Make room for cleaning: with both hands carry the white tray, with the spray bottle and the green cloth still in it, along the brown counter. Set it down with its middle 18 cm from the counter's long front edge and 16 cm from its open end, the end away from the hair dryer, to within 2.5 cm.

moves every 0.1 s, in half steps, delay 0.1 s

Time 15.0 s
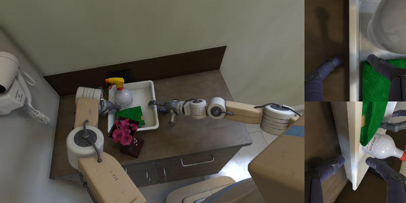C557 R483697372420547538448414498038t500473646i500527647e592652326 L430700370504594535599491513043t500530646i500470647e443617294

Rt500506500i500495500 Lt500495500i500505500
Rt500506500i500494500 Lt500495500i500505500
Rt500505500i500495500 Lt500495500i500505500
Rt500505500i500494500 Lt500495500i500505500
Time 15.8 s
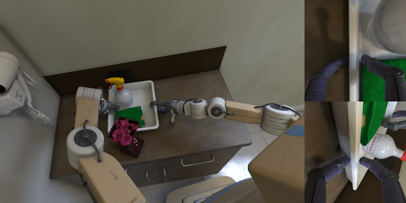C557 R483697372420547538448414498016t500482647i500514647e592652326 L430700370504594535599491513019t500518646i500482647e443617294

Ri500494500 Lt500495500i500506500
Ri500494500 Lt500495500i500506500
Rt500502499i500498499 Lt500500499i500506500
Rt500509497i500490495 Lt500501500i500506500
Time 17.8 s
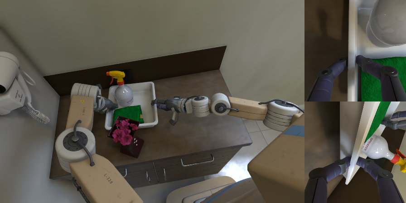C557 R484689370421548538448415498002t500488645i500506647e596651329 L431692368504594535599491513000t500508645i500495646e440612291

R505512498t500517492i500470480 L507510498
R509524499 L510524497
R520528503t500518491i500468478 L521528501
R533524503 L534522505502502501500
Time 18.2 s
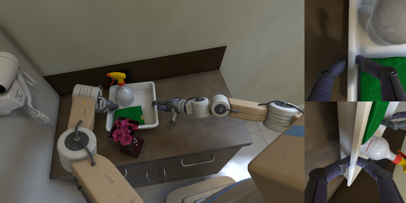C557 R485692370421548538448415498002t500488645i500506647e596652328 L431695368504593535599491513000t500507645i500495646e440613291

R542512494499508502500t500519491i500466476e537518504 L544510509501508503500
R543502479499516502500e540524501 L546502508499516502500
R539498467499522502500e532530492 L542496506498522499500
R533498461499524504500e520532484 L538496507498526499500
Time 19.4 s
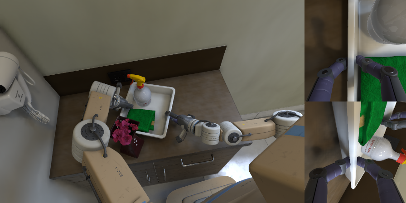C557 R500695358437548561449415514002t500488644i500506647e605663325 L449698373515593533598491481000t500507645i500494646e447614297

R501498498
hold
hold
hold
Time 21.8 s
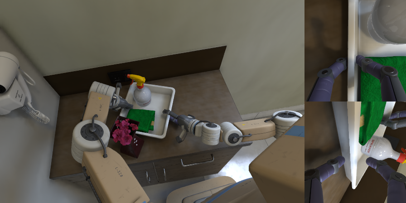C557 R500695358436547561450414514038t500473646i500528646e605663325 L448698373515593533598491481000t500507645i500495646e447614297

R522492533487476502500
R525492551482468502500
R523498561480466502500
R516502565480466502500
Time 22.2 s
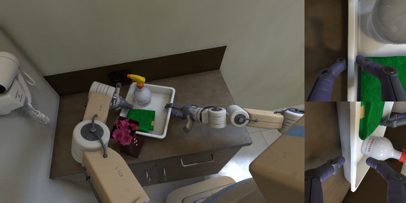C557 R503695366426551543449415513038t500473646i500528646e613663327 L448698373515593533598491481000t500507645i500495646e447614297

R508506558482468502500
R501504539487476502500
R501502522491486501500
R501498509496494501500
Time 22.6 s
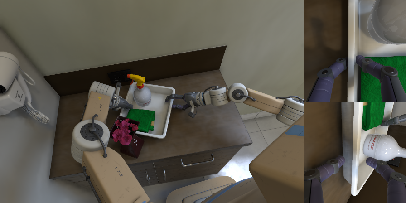C557 R504696376419554523448416513038t500473646i500527646e611655333 L448698373515593533598491481000t500507645i500495646e447614297

hold
hold
R503496499500500500500
hold
Lt500481490i500533477
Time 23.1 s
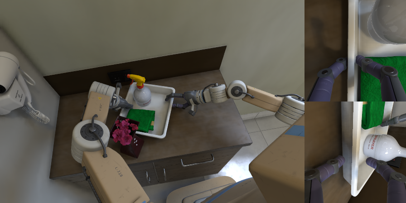C557 R504696376418554520448416513038t500473646i500527646e609653334 L448698373515593533598491481000t500507645i500495646e447614297

Rt500506500i500495500
hold
Rt500506500i500495500
Rt500506500i500495500
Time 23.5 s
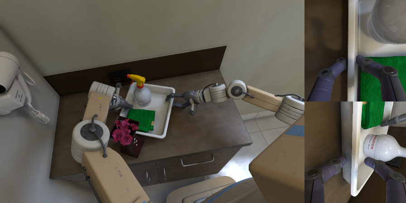C557 R504696376418554520447416513029t500478646i500524646e609653334 L448698373515593533598491481000t500507645i500495646e447614297

Rt500506500i500495500
Rt500506500i500495500
Rt500506500i500495500
Rt500501500i500495500
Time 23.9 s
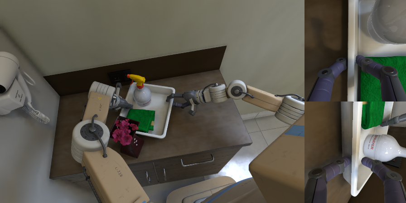C557 R504696376418554520447416513017t500484647i500518646e609653334 L448698373515593533598491481000t500507645i500495646e447614297

Ri500495500
Rt500499499i500495500
Ri500495500
Ri500495500
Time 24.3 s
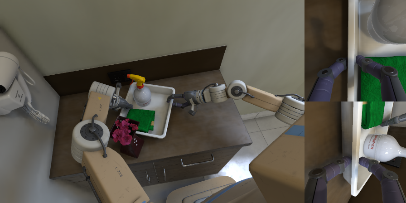C557 R504696376418554520447416513012t500484646i500512647e609653334 L448698373515593533598491481000t500507645i500495646e447614297

Ri500495500
Ri500495500
Ri500497500
Rt500510497i500487494
Rt500519491i500476485
Rt500524488i500468478
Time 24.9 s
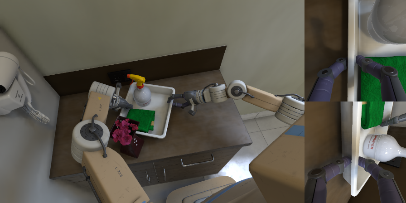C557 R504696376418554520448416513006t500485646i500507647e609653334 L448698373515593533598491481000t500507645i500495646e447614297

hold
Ri500468478
R503490497 L504492495
R503480497 L504484495
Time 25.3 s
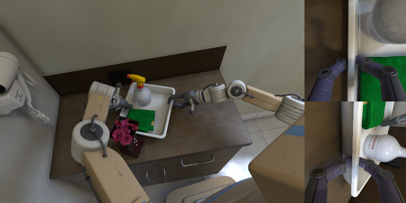C557 R504697376419555520447416513001t500488645i500506646e609653334 L448698373515593533598491481000t500507645i500495646e447614297

R503470497 L504472495
R504464495 L502466494
R504466495 L502466494499500502500
R503472497 L502474494
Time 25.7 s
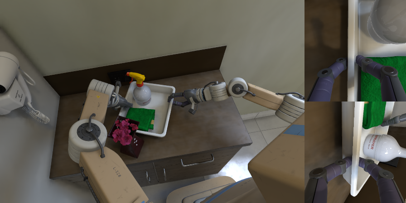C557 R504693376419555520447416513001t500488645i500506646e610652335 L448695373515593533598491481000t500508645i500495646e446611296

R503478497 L502480494
R503486497
hold
hold
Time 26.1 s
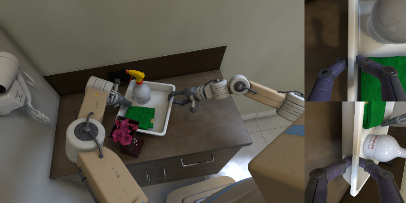C557 R504689376419555520447416513001t500488645i500506646e610651335 L448691373515593533598491481000t500508645i500495646e445609295

hold
R525494500501498503500 L525496496499498502500
R549494504501496503500 L548496496499496502500
R569494507501494503500e557500511 L570496495499494502500i500533476
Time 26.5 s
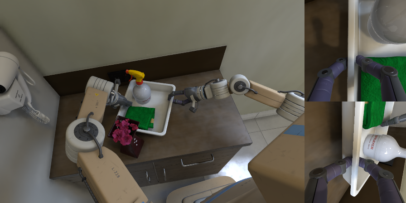C557 R505689376419555520447416513001t500488645i500506646e612651336 L450691373515593533598491482000t500507645i500495646e445609295

R580496507501492503500e566498510 L581496492499494502500
R583496504501492503500 L585496487500494500500
R582496501499492502500 L584496485500492500500
R583494499499492502500 L583498480500492500500
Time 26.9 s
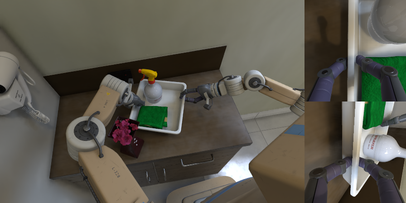C557 R520689378418555516446416510001t500488645i500506646e625652337 L465691372513593533599491486000t500508645i500495646e446608296

R581494498501492503500 L583496480499492502500
R581496498501490503500 L584496483499492502500
R581496498499492502500 L584496485499494502500
R582496497499494502500 L582498484498494499500
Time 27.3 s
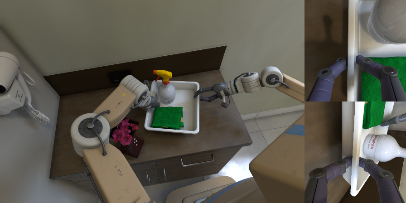C557 R537689378417555512446416507001t500488645i500506646e639651336 L482691369511593534599492492000t500507645i500495646e450608299

R580496496501494503500 L582498482
R580494496501494503500 L582496484500496500500
R580496494499494502500 L582496484499496502500
R579496493499496502500 L581498486499496502500
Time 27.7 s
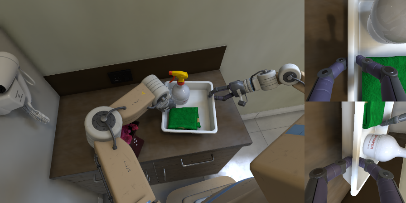C557 R554689377417555508446416505001t500488645i500506646e652650334 L499691366510593534599491496000t500508645i500495646e458608304

R579502493501496503500 L579504485
R570514493 L572516487500498500500
R558524492501498503500 L559526489
R534530495 L535532491
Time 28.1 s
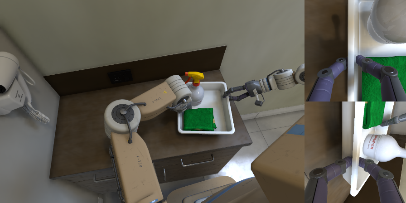C557 R571692376416554506446416504001t500488645i500506646e664648328 L517694363509593534600491498000t500507645i500495646e471611309

R514526496 L513528494
R501516496 L499518496
L499504497
hold
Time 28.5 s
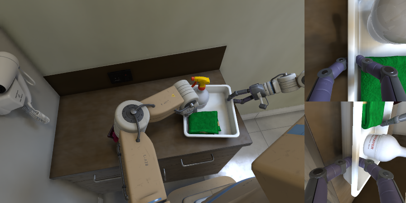C557 R574697376416554506446416503001t500488645i500506646e665649327 L520698363509593535600491498000t500508645i500495646e473613310

hold
L499496497
hold
hold
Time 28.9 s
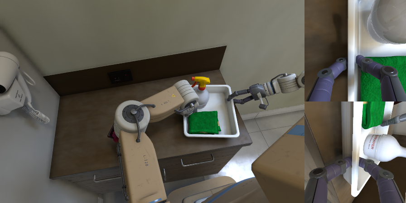C557 R574697376416554506446416503001t500488644i500506646e665649327 L520698363509593535600491498000t500507645i500495646e473613310

hold
hold
hold
hold
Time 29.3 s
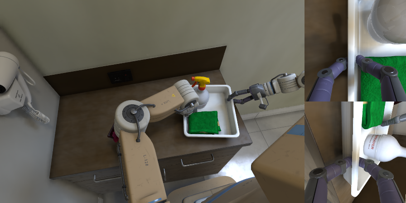C557 R574697376416554506446416503001t500488644i500506646e665649327 L520698363509593535600491498000t500507645i500495646e473613310

hold
R497498497t500515494i500476486 L499498497500500500500t500487494i500525484
Rt500504499i500492497 Lt500497498i500508496
Rt500499500i500501500 Lt500502500i500498500
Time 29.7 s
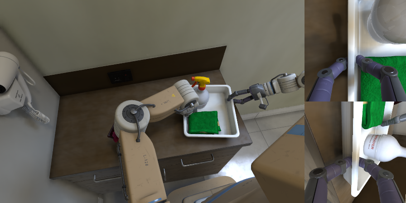C557 R574697376416554506446416503001t500488645i500506646e665650327 L520698363509593535600491498000t500508645i500494646e473613310

Rt500497500i500503500 Lt500504500i500497500
Rt500495500i500506500 Lt500505501i500495500
R499498497t500482500i500521499 Lt500519501i500480500
Rt500479501i500520500 Lt500519501i500477500
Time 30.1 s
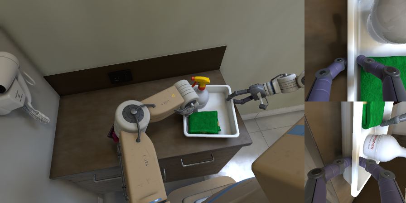C557 R574697376416554506446416503008t500485645i500509646e665650327 L521698363509593535600491498004t500511645i500491646e473613310

Rt500487501i500514500 Li500483500
Rt500501500i500505500
Rt500506500 Li500498500
L499496497
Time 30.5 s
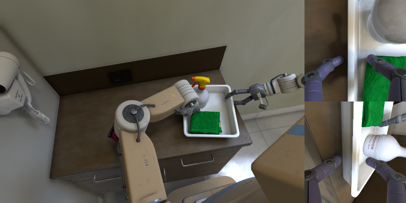C557 R574697376416554506447416503043t500468646i500527646e665650327 L520698363509593534600491498043t500530646i500470646e473613310

hold
R503494497 L499492496
R517484493 L497480490
R535472491 L494462485500498500500
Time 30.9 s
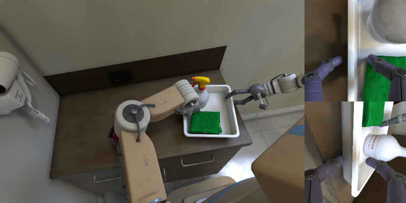C557 R575697376416554506447416503038t500473646i500527646e665650327 L520698363509593534600491498044t500530646i500470646e473613310

R558462484 L493438477
R571456478 L492424468
R571458474 L490424463
R558464474 L489436464
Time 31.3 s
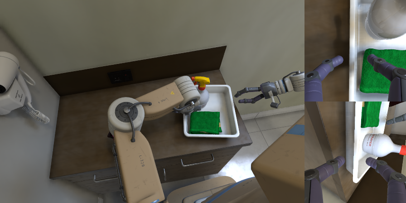C557 R585690374416554506446416504038t500473646i500527646e674645322 L519687359509593535600491499044t500530646i500470646e470606308

R544474477 L491454471
R531480483 L495468479
L496484488
R501494496500498500500
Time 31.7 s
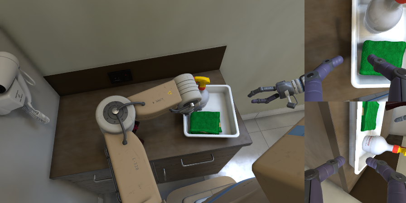C557 R596685369416554506446416504038t500473646i500527646e682640317 L518677353509593535600491499044t500530646i500470646e466600306

hold
R499496497
hold
hold
R497498497
